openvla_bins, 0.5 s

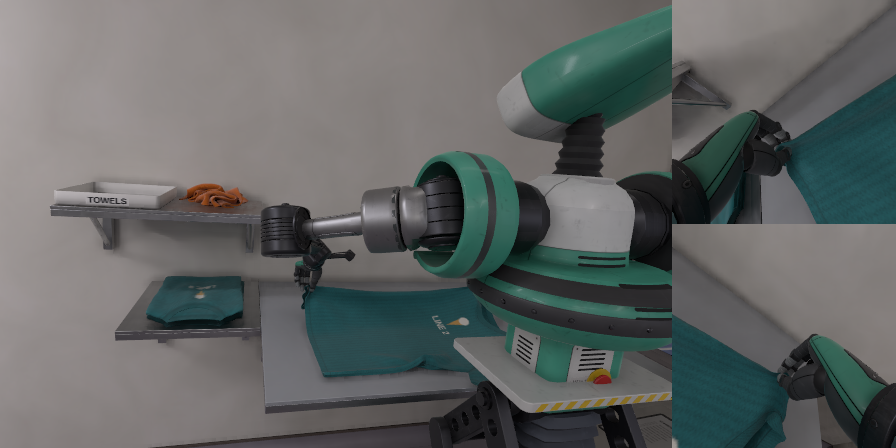R 492 220 1326, -15 89 43, -19 -45 87, 0, tips 13 45 122, 16 58 126, 4 57 125, -12 51 122, -28 53 109. L -80 211 1182, -13 93 36, 18 38 -91, 0, tips 17 -48 121, 25 -60 126, 4 -55 124, -13 -53 122, -27 -54 109. Base. Camera 1354, 9 -98 -19

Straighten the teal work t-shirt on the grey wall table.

118 154 164 129 128 126 0 128 128 128 128 128 128 128 128 128 128 128 128 128 128 128 120 152 159 117 127 125 0 128 127 128 128 128 128 128 128 128 128 129 128 128 129 128 128 128 128
